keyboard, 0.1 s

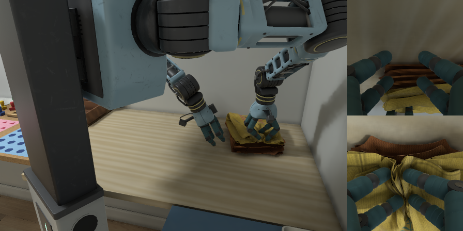R 294 406 798, 1 99 14, -100 0 6, 13, tips 18 -24 128, 19 5 123, -19 12 126, -19 -9 125. L 149 420 815, 50 86 4, 6 -8 100, 30, tips 18 23 131, 19 -23 131, -19 -23 131, -19 23 131. Base. Camera 465, -1 38 93, 100 2 0

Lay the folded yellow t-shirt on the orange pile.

R> x6 thumb 0 -2 1 index 0 3 2 middle 0 3 1 ring 0 -3 1
